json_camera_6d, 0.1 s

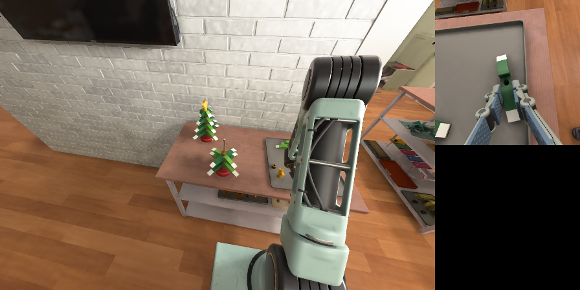R 468 194 726, 62 51 59, 9 70 -70, 20. Base. Camera 687, 0 -71 -71
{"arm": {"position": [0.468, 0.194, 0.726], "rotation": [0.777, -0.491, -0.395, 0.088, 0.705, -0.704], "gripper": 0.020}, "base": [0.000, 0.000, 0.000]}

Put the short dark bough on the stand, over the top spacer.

{"arm": {"position": [0.468, 0.186, 0.719], "rotation": [0.777, -0.491, -0.395, 0.089, 0.706, -0.703], "gripper": 0.000}, "base": [0.000, 0.000, 0.000]}
